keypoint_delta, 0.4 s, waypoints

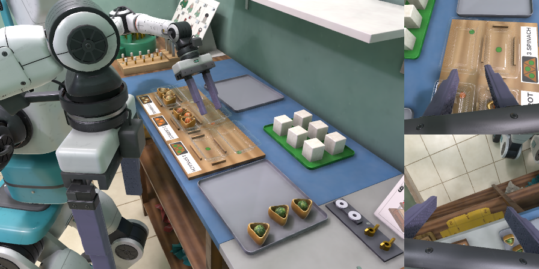R -116 355 323, 0 100 0, 9 0 100, 128. L 22 519 945, 37 80 -47, -78 0 -62, 49. Base. Camera 616, -1 55 84, 100 1 0

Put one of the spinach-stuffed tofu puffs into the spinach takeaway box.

R500500500500500500500500500 L557499359547500517516500545
